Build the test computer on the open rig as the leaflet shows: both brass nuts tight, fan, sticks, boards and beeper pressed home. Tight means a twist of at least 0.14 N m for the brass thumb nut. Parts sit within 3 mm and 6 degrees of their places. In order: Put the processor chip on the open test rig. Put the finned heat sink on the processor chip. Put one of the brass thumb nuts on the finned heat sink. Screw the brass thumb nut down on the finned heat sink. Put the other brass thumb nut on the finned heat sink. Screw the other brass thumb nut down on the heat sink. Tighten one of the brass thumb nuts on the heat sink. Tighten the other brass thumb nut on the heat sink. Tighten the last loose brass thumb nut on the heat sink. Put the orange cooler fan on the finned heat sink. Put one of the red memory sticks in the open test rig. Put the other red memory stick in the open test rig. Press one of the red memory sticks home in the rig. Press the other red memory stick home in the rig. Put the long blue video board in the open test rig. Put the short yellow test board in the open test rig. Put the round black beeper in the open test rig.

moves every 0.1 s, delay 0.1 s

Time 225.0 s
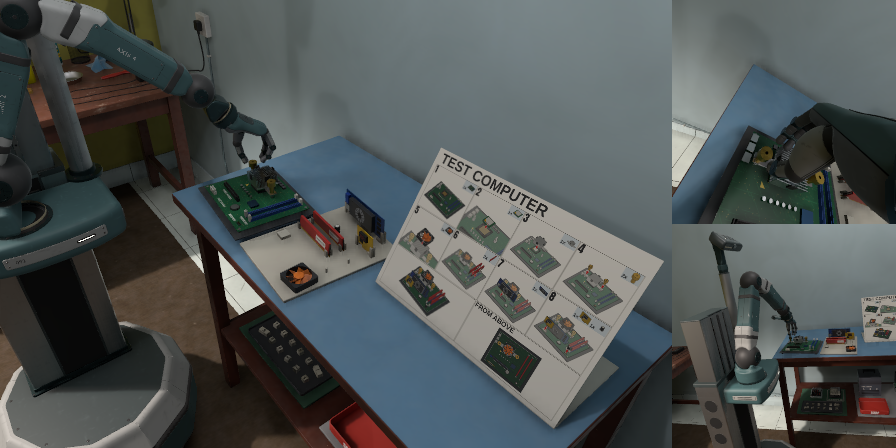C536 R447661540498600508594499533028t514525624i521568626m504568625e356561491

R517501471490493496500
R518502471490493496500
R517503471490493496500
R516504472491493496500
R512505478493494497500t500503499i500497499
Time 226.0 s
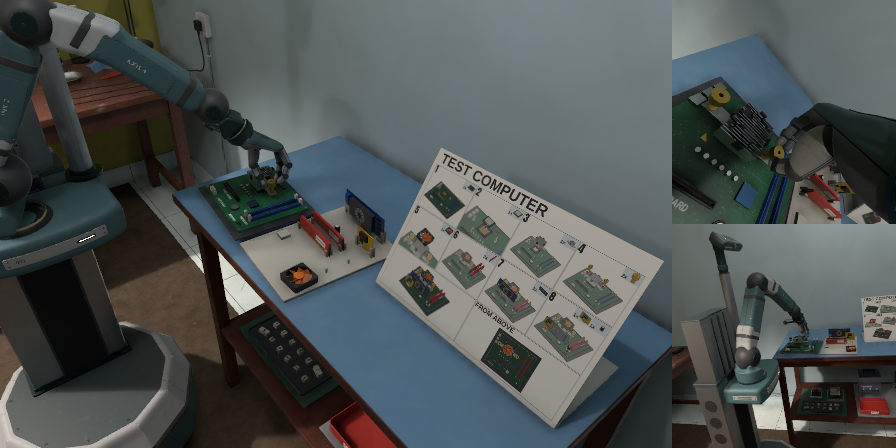C536 R459666520508599486587500549018t516531623i521563624m504566625e362564488

Rm500496500
Ri500503500m500495500
Rt500498500m500495500
Rm500495500
Rt500504499i500499500m500499500
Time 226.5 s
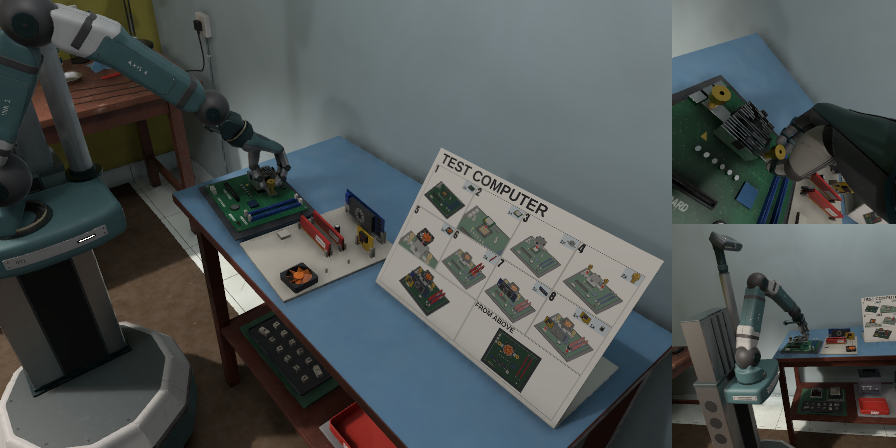C536 R459667520508599486587500549022t515526625i521567625m504560626e363564488

Rt502523493i499487496m500494497
Rt504539483i499476491m501488494
Rt505540479i499475489m501486492
R500501500503504501500t504532485i499480492m500488494
R501500499507511503500t504534483i500478491m500487493
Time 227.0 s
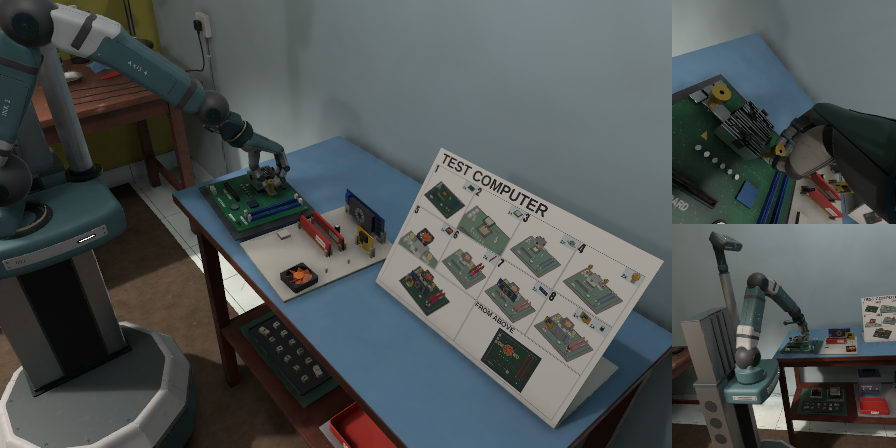C536 R459667519508599486588500548011t515534623i519562624m505558625e363564488

R502500498511517505500t506538479i501475489m501485492
R502500497512519505500t507542475i500472487m501484491
R501500497513519504500i499474487
R501500497513519503500t509543475
R502500498510515501500t511541476i499473487m504490495
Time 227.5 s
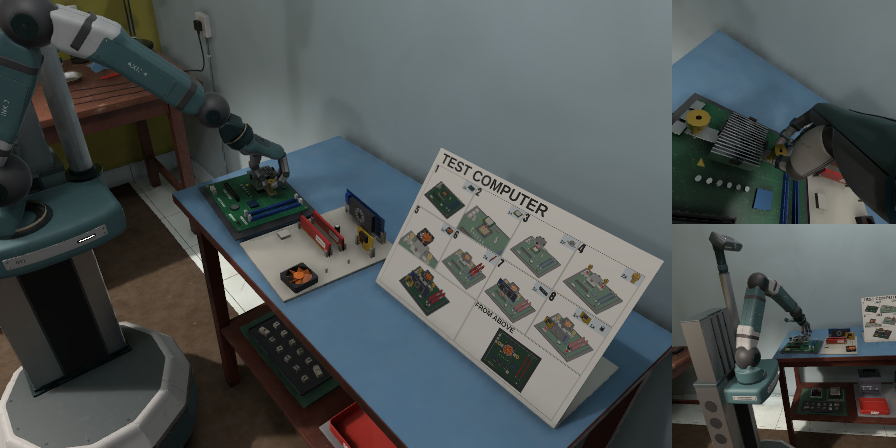C536 R459667520498600506598500519008t511535622i521562624m501554623e363564488

R502500498505508500500
hold
R501500501500500500500
R501500501
R501500502t512541475i499472486
Rt506523490i500485494m500494497
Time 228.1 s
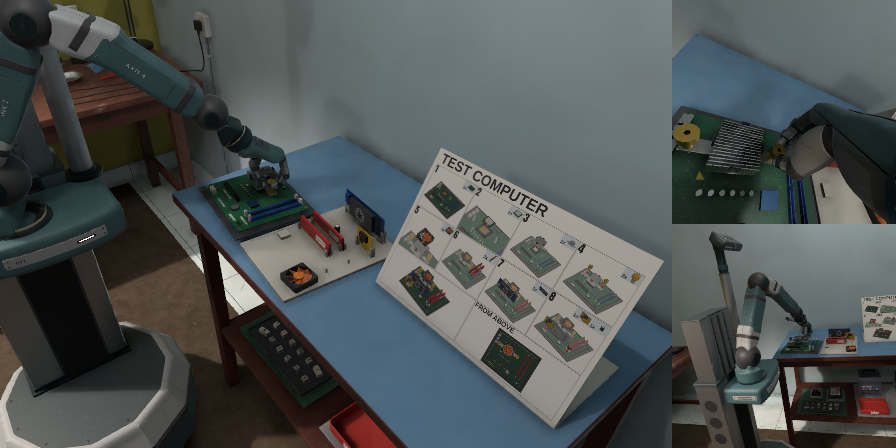C536 R459667519498599513600501509008t511535622i520562624m505555623e363564487

Rt499500500i499500500m499500500
Rt500498500i499503500m500502500
Rt500497500i499505500m501504500
Rt502494500i499507500m500509500
Rt504494501i500506501m500511501
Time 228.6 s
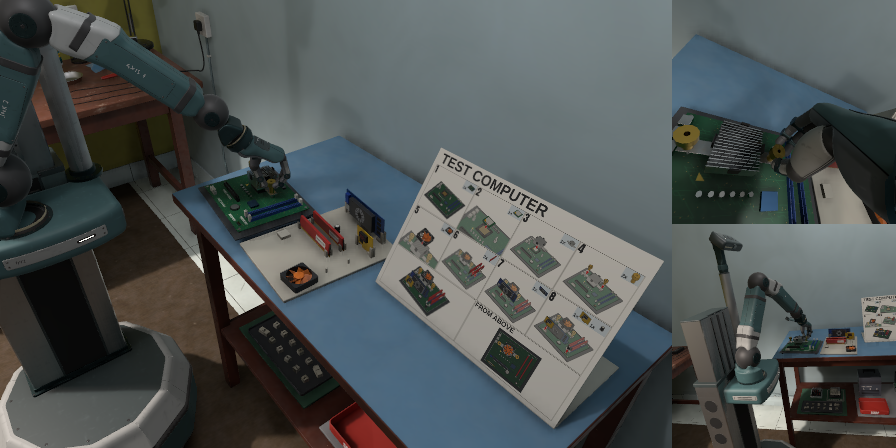C536 R459667519498599513600500509016t510531623i521566624m504558624e363564487

R500501500t505495502i500501501m500510502
Rt503498501i500497500m500504501
R499501500497496499500t501500501i500497500m500500501
R498501502492489497500t500501500
R498501503489483496500t500501500
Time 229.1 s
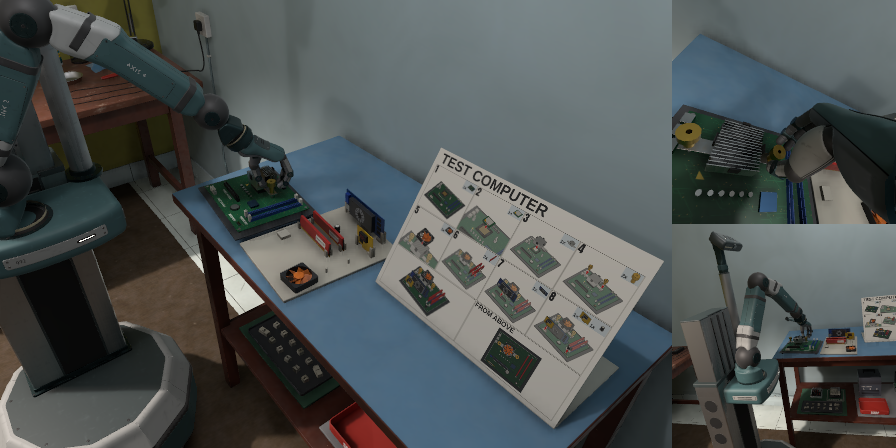C536 R459667519499599510599500514027t515526624i521567625m504568625e363564487

R499501503487481496500
R499502503487481496500
R498502503487481496500
R498501502490486497500t500505500i500495500m500494500
R499501501495493499500
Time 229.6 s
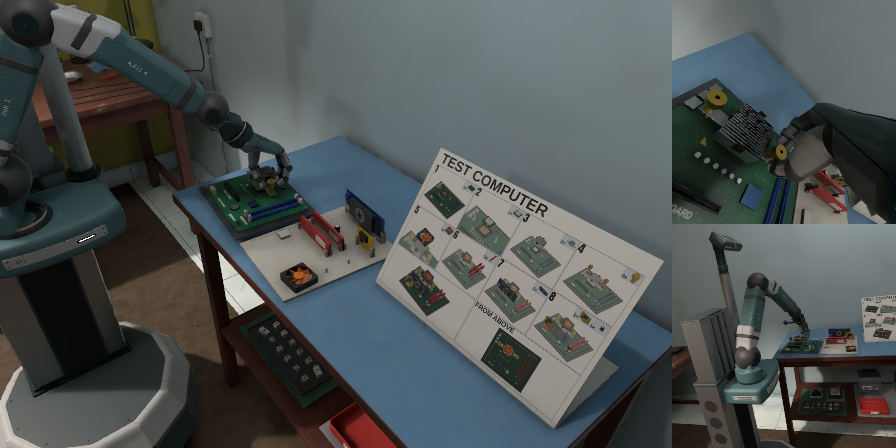C536 R459667520507599488589500546025t515526624i521567625m504567626e363564488

Rt500505500i500495500m500494500
R500501500500500500500t500504500i501500500m500494500
Rt500502500i500501500m500494500
Rt501509497i500492498m500497498
Rt503524491i499482494m500493495
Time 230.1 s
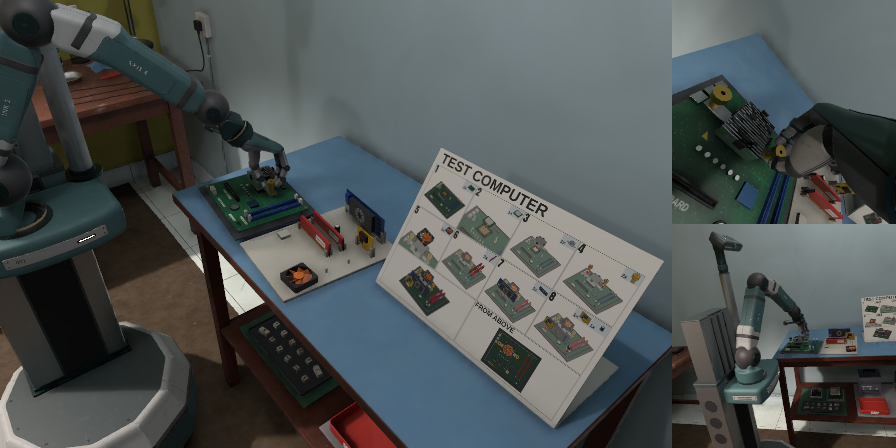C536 R459667520508599486587500549016t515531625i521564626m504559627e363564488

Rt503530487i499479492m501490494
R500501500503504501500t504533484i498477490m501489494
R501500499508512503500
R502500498511517505500t505533484
R501500497512519505500t507538480i503474488m500487494
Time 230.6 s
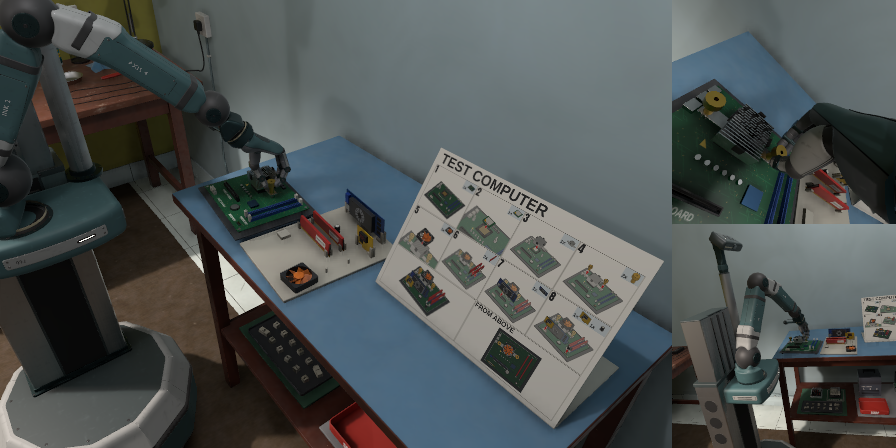C536 R459667520504600492592500539012t513533624i516562625m504559625e363564488

R501500496513519504500t508542476i504471486m501486493
R501500496513519503500t510544473i502469484m501485492
R501500498510515502500i498470485
R501500500505507500500
Ri498470484m501487494
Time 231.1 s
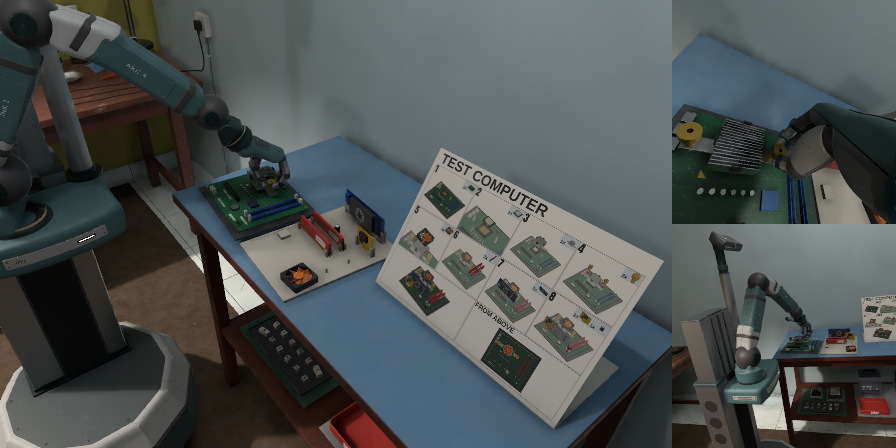C536 R459667519498599513599501510009t511535623i522561625m503557623e363564487

hold
R501499501500500500500
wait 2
Rt507523491i499483494m501494498
Rt501500500i500499500m500499500
Rt500498500i500502500m500502500
R501500501t500497500i499504500m500504500
Rt501494500i499507500m500508500
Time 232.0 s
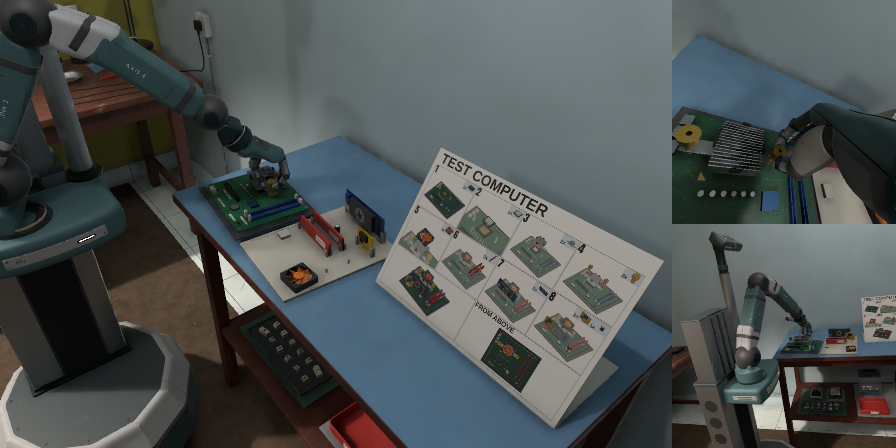C536 R459667519498599513600500509013t511532623i522562626m502557624e363564487

Rt503494501i499506500m500509501
Rt504495501i500501500m501507501
Rt503499501i500499500m502503501
R499501501495493499500i500498500
R499501503487481497500t501501500
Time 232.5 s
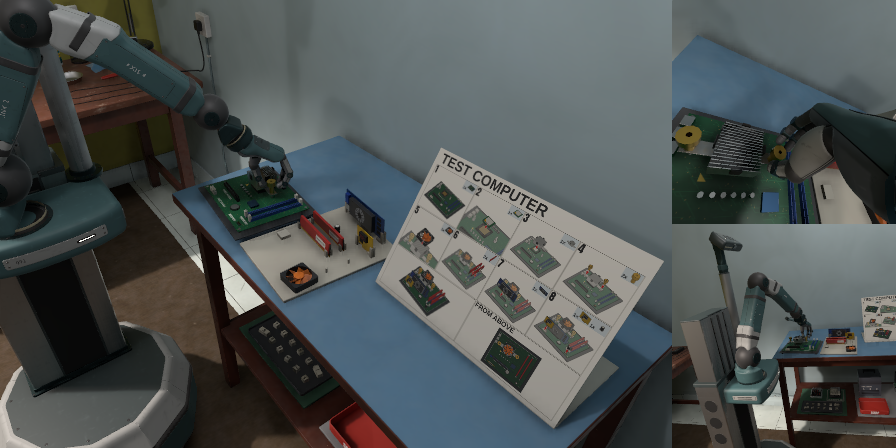C536 R459667520499599513600500510027t514526624i521568626m503567625e363564487

R498501504482473495500m500499500
R497502503480470493500
R497502502480470490500
R496502503481471488500
R496502503486478489500t500505500i500494500m500495500
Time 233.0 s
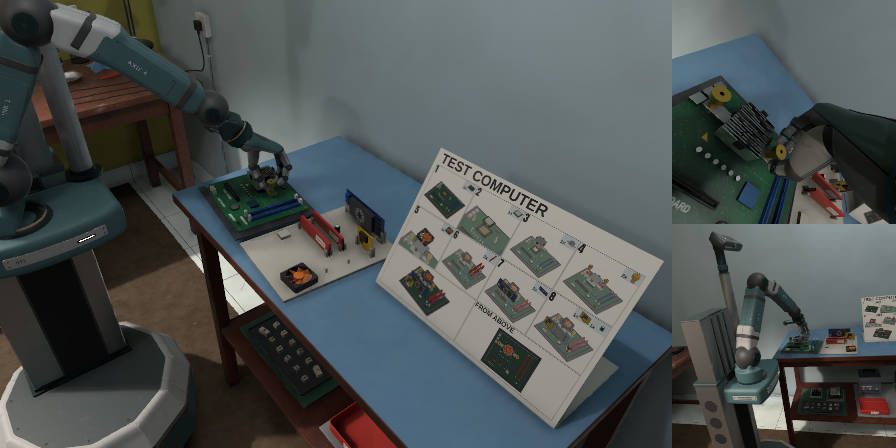C536 R459667520511598484585500553025t515527624i521567626m504567625e362564488

R498501501493489494500
Ri500494500m500495500
Rt500504500i500499500m500501500
Rt501507498i499493498m500497499
Rt503524490i499482493m500491496
Rt505538480i498472486m501485493
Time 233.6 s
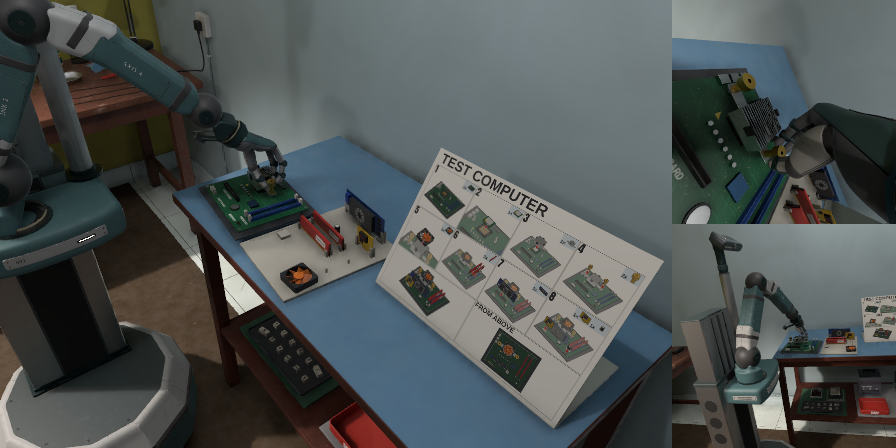C536 R458667520524594474572500569015t515533624i521562626m504563625e361563489

Rt506542476i498469484m501484492
R501501499503504502500m501484492
R502500499507512506500
R503500498511517509500
R503500498512519509500
R503499497512519507500
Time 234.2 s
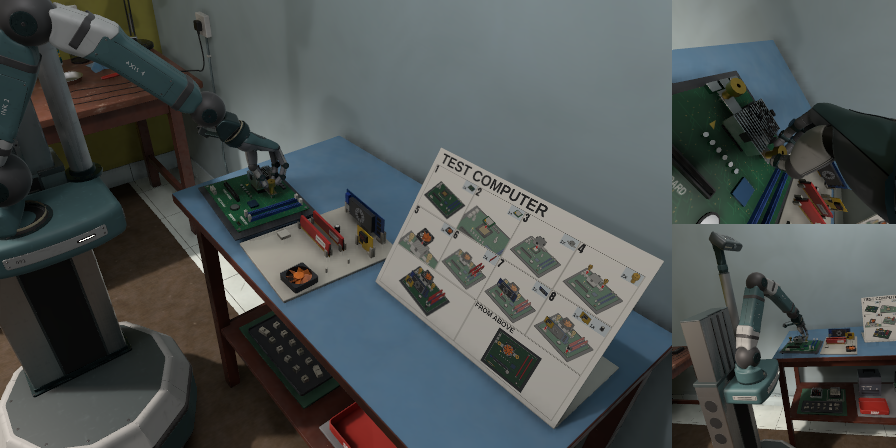C536 R458667520514597481582500558011t514535623i522559625m503561624e362564489

R503499497512519506500
R503500497510515504500
R502500497505508502500t511541476
hold
Rt513541476i497473486
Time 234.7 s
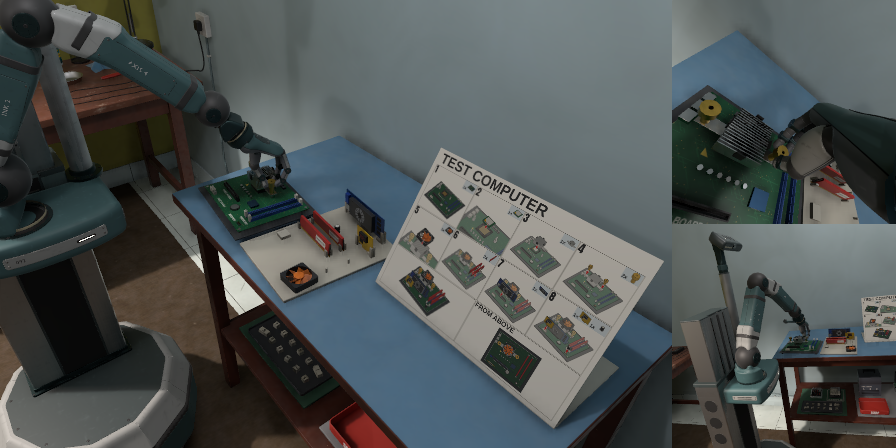C536 R459667520501600496594500534009t510535623i522558625m503561624e363564488

hold
R502499497504506501500
R503499496511517503500
R503500496512518503500t514541475
R502500497507510501500
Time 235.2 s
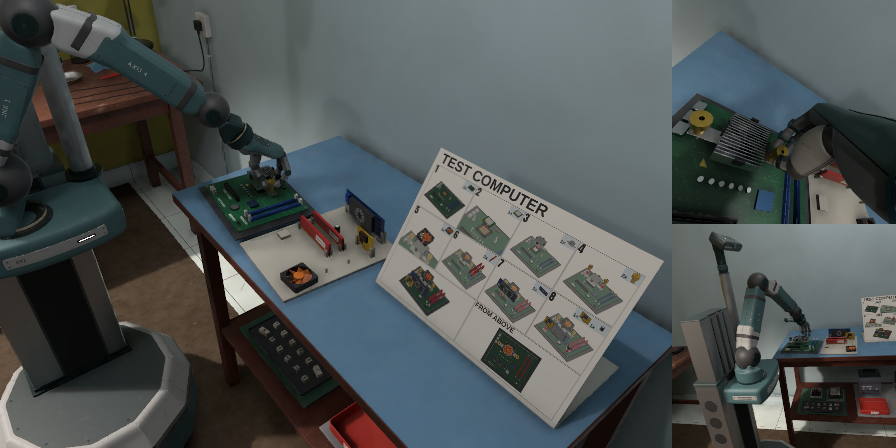C536 R459667520498600506598500520009t510535623i523557625m503561624e363564488

hold
hold
R502500497508512500500
R502500495515520501500t515541475i496472484m501485494
R502500496512516501500
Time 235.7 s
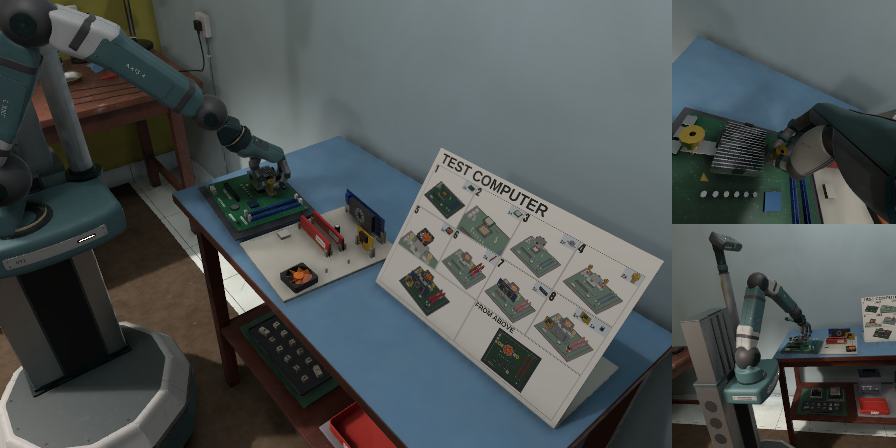C536 R459667520499599517600500505009t511535623i523558625m503560624e363564487

hold
Rt512542475m502488495
hold
Rt509533484i497478489m502491497
Rt503512496i498492497m500497499
Rt499499500i501500500m499501500
